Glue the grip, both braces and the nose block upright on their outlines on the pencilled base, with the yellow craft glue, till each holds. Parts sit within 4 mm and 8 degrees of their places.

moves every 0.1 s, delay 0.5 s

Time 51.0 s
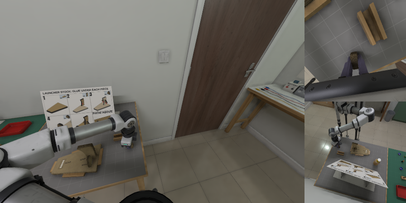C537 R466644331491600501506500600016e413560267

R445503525500472500500
R443503520500470500500
R442503514500468501500
R442504502500465501500
R443504489500463501500
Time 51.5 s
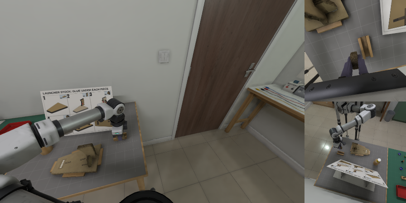C537 R450633339492600498479500598016e413555262

R447504474500464501500
R454503462501466501500
R461503454501468500500
R467502450500470500500
R470502450499473500500
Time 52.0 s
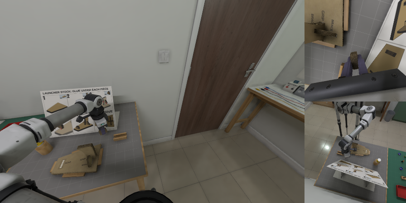C537 R420634347494600493429501570016e412558263

R473502453499475500500
R478502460500479500500
R482502467500483500500
R487501477500488500500
R492500486499493500500
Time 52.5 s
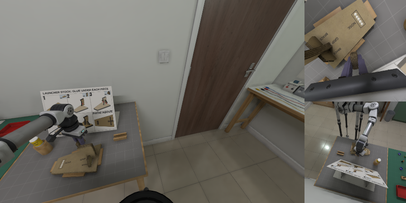C537 R397636327499600492401500515016e411557244

R496500494499497500500
hold
hold
hold
hold
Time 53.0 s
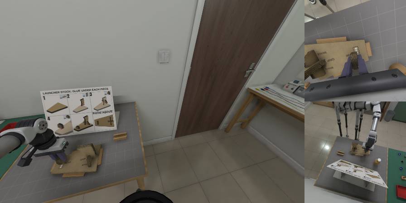C537 R386637307502600492402500480016e413556229

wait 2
R500507500
R500514500
R500514500501500500500
R500509500
R500504500
hold
